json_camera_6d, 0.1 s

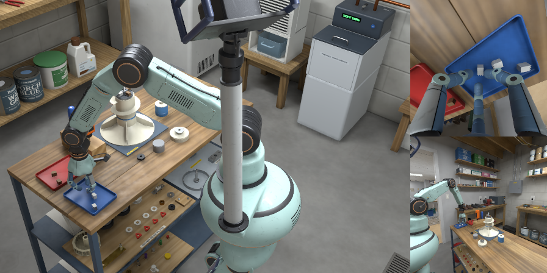R -434 181 1715, -3 78 63, -19 61 -77, 24, tips 0 -20 146, 17 10 146, -17 10 146. Base. Camera 2045, 3 -78 -63
{"arm": {"position": [-0.434, 0.181, 1.715], "rotation": [0.982, 0.141, -0.126, -0.186, 0.612, -0.769], "gripper": 0.024, "thumb": [0.000, -0.020, 0.146], "index": [0.017, 0.010, 0.146], "middle": [-0.017, 0.010, 0.146]}, "base": [0.000, 0.000, 0.000]}

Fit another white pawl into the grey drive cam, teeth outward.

{"arm": {"position": [-0.438, 0.176, 1.723], "rotation": [0.982, 0.144, -0.124, -0.187, 0.612, -0.769], "gripper": 0.024, "thumb": [0.000, -0.021, 0.147], "index": [0.017, 0.010, 0.146], "middle": [-0.017, 0.010, 0.146]}, "base": [0.000, 0.000, 0.000]}
